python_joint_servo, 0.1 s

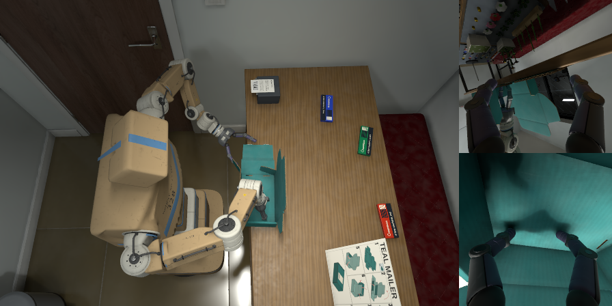R joints 93 -11 -116 65 -62 -1 73, 457 -18 19, 23 3 -97, -10 99 1, 70, tips 0 -43 146, 0 44 147. L joints 39 66 -108 112 41 -8 -56, 383 253 12, 77 -51 -38, 61 75 26, 126, tips 0 68 147, 0 -75 144. Torso joints 464. Base. Camera 337 -390 1501, -2 39 -92, 100 -1 -3
right.servo_j([1.618, -0.198, -2.028, 1.129, -1.078, -0.015, 1.276])
right.gripper.move(0.070)
right.move_thumb(0.000, -0.043, 0.146)
right.move_index(0.000, 0.044, 0.147)
left.servo_j([0.672, 1.147, -1.876, 1.957, 0.716, -0.145, -0.972])
left.gripper.move(0.126)
left.move_thumb(0.000, 0.068, 0.147)
left.move_index(0.000, -0.075, 0.144)
torso.move(0.464)
base.move(0.000, 0.000, 0.000)

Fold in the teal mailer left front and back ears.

right.servo_j([1.596, -0.211, -2.046, 1.103, -1.069, -0.015, 1.268])
right.gripper.move(0.090)
right.move_thumb(0.000, -0.049, 0.147)
right.move_index(0.000, 0.057, 0.148)
left.servo_j([0.666, 1.074, -1.846, 1.864, 0.727, -0.150, -0.910])
left.gripper.move(0.122)
left.move_thumb(0.000, 0.063, 0.146)
left.move_index(0.000, -0.073, 0.145)
